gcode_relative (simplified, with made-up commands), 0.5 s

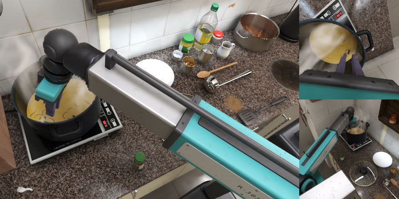R 453 -642 193, 27 -10 -96, 68 73 11, 21. Camera 434 -224 807, -37 -42 -83, -85 51 12

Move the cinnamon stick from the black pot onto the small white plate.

G91 G1 X17.4 Y-14.0 Z-54.8 A5.9 B-2.6 C-3.0 S21.0
